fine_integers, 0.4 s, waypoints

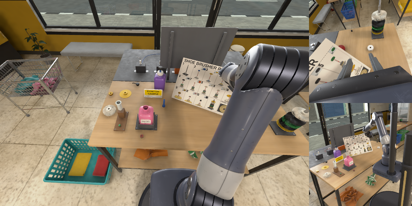R 548 -321 236, 18 -72 -67, -97 -24 0, 52. Base. Head 2 50. Camera 19 156 733, 65 3 -76, 4 -100 0
54849,-32082,23553,19618,-15265,8688,5153,0,0,0,407,8654

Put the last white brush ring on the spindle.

58165,-17495,22155,21610,-13249,9577,5153,3,1,0,414,8654
